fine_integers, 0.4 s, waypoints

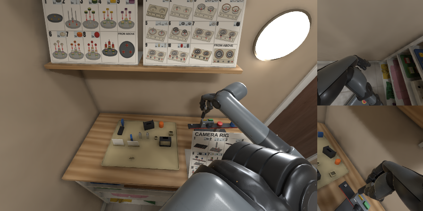R 325 -574 1180, 0 -5 -100, 92 -40 2, 11, tips 17 32 123, 25 58 125, 6 61 124, -13 42 56. L 245 303 725, 26 -76 -60, -49 -64 59, 96, tips 17 13 122, 29 -106 123, 6 -107 125, -18 -107 121. Base. Head -40 42. Camera 114 -54 1657, 57 -48 -67, -64 -77 0
32492,-57428,117966,25978,16973,-373,1143,1692,3180,12343,2451,5833,12471,560,6112,12445,-1348,4196,5644,24519,30349,72546,22286,-4627,5828,9600,1692,1269,12194,2906,-10602,12348,560,-10694,12458,-1799,-10701,12100,0,0,0,-6967,7317

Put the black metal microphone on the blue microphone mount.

22173,-69909,117358,24293,19185,-561,0,1780,4159,12063,2453,5254,12280,560,5594,12230,-1335,4200,5636,24521,30331,72548,22295,-4626,5824,9600,1692,1269,12194,2906,-10599,12348,560,-10691,12459,-1799,-10702,12099,-3,-3,3,-6959,7317
